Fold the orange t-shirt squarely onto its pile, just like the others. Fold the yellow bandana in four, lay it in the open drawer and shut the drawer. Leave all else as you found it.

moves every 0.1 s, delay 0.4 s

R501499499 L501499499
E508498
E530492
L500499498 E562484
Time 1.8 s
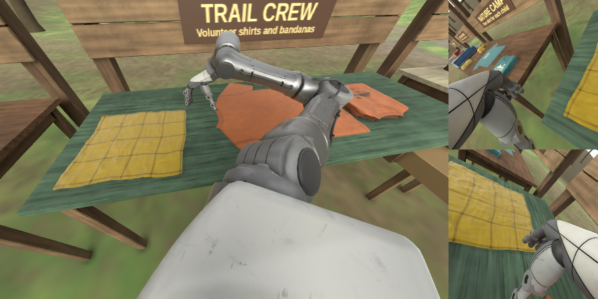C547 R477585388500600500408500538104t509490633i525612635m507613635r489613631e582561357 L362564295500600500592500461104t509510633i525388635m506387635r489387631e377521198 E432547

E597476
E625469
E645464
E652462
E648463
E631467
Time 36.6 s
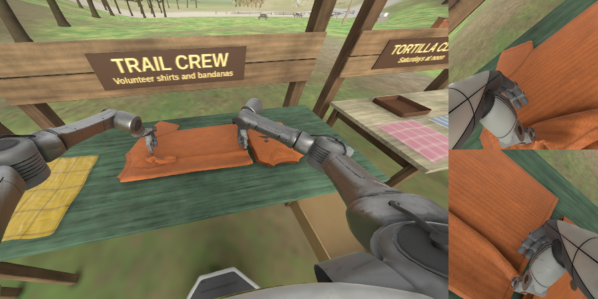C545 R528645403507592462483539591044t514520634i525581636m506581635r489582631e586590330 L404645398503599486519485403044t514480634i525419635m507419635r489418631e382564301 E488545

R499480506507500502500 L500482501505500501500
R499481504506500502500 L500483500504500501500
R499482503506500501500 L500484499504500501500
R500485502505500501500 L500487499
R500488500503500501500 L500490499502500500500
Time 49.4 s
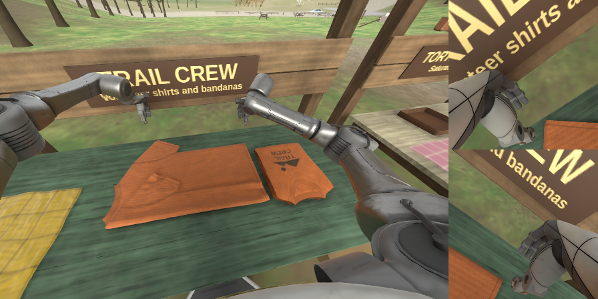C545 R526610412500600500481500598044t514520634i525581636m506581635r489582631e596582329 L401610416500600500519500402044t514479634i525419635m506419636r489418631e389547307 E488545

hold
hold
hold
R500500499 L500500498
R500504499e497505501 L500504498e505509503
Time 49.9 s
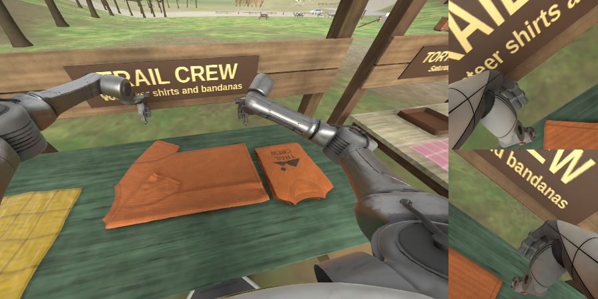C545 R526611412500600500481500598044t514520634i525581636m506581635r489582631e596582329 L401611417500600499519499402044t514479634i525419635m506419636r489418631e389548307 E488545

R500511498e497513501 L500511498e505516503
R500518499e497520501 L501519498e505523503
R500524499e497524501 L501524499e505528503
R500527499e497525501 L501526499e505530503
R500526499e497525501 L500525498e505529503
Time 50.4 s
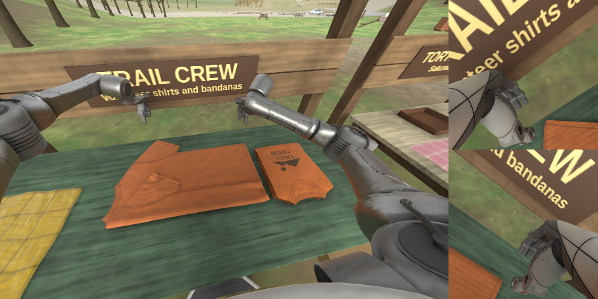C545 R526611412500600500481500598044t514520634i525581636m506581635r489582631e596583329 L401611417500600500519500402044t514479634i525419635m506419636r489418631e389549307 E488545

R500521499e497524501 L500522497e505526503
R500520498e497523501 L500521498e505526503
R500519498e497522501 L500519498e505525503
R500520499e497521501 L501519498e505525503
R500519499e497520502 L501518498e505524503
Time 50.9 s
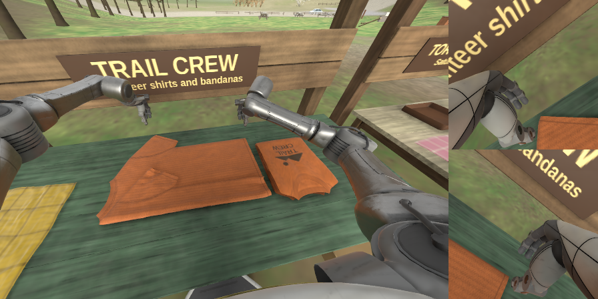C545 R526613412500600500481500598044t514520634i525581636m506581635r489582631e596584329 L401613417500600499519499402044t514479634i525419635m506419636r489418631e389550307 E488545

R500519499e497521502 L500520498e505525503
R500517499e497521502 L500518498e504525503
R500512499e497516502 L500511499e504520503
Re497508502
L500499498
